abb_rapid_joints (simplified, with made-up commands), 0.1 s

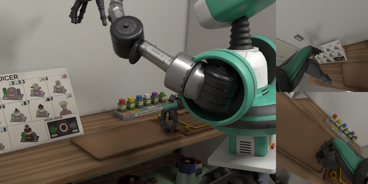R joints 76 86 -102 135 24 -63 91, 387 -303 33, 0 1 -100, 94 -34 -1, 22, tips 15 29 123, 24 67 125, 7 65 124, -10 41 63, -21 39 56. L joints 113 -1 -52 52 50 -104 41, 597 -13 493, 0 0 -100, -100 0 0, 96, tips 15 12 123, 21 -106 124, 4 -106 125, -13 -107 122, -28 -104 102. Torso joints 246. Base. Camera -231 1146 637, 45 -85 -27, -87 -48 4
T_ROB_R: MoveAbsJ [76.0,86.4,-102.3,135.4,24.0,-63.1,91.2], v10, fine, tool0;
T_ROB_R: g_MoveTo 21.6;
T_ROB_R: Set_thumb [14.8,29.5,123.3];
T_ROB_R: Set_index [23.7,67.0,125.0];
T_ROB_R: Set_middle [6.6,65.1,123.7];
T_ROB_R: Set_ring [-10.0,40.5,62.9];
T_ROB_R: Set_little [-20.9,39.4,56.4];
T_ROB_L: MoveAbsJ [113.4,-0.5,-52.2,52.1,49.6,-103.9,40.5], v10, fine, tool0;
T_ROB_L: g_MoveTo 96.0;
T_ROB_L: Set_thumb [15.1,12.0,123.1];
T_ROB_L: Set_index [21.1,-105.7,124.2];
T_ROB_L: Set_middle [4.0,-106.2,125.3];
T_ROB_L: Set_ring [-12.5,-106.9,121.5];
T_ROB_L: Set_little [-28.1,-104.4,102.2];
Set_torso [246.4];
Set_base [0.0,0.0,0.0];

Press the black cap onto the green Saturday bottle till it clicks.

T_ROB_R: MoveAbsJ [79.3,91.2,-98.1,133.9,33.4,-60.4,81.7], v300, fine, tool0;
T_ROB_R: g_MoveTo 6.8;
T_ROB_R: Set_thumb [16.8,39.5,120.3];
T_ROB_R: Set_index [22.6,58.0,123.0];
T_ROB_R: Set_middle [5.6,61.1,122.7];
T_ROB_R: Set_ring [-10.0,40.5,59.9];
T_ROB_R: Set_little [-20.2,39.5,55.1];
T_ROB_L: MoveAbsJ [113.4,-0.6,-52.3,51.9,49.6,-103.8,40.5], v10, fine, tool0;
Set_base [0.1,0.0,0.0];
